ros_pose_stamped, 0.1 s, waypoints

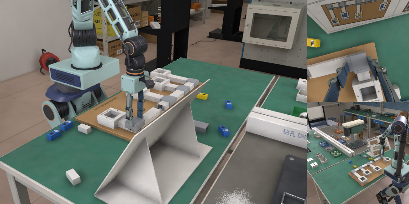R 421 -154 70, -1 0 -100, 0 -100 0, 56. Base. Camera 975 -935 613, -46 77 -45, 85 53 2
pose: {position: {x: 0.4209, y: -0.1540, z: 0.0696}, orientation: {x: 1.000, y: -0.001, z: -0.004, w: 0.002}}
gripper: {position: 0.0557}
base: {forward: 0.0000, left: 0.0000, turn_left: 0.000}

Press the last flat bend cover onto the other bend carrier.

pose: {position: {x: 0.4209, y: -0.1537, z: 0.0641}, orientation: {x: 1.000, y: 0.000, z: -0.004, w: -0.004}}
gripper: {position: 0.0454}
base: {forward: 0.0001, left: -0.0003, turn_left: 0.000}
